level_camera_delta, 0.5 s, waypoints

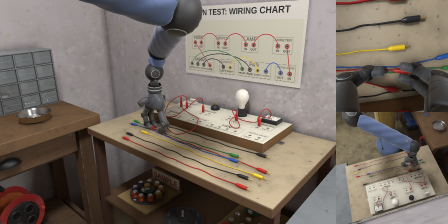R -75 491 1213, -3 100 5, -59 -6 81, 31, tips 0 -28 158, 15 25 160, -15 26 160. Base. Camera 496, -1 32 95, 100 4 0

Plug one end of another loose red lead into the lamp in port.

R495483514501499500499t500501501i500499500m500499500 B500500500
